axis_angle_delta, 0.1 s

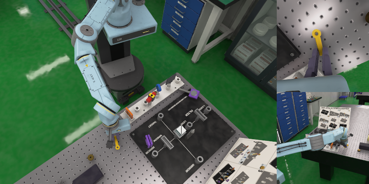R 755 -286 20, 34 -5 -94, -14 -99 0, 11. Camera 1010 -309 860, -44 22 -87, 40 92 3

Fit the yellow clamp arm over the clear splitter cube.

position: 0.3 0.2 0.0; rotation: 0.00 0.00 1.00 7.5; gripper: 0.0
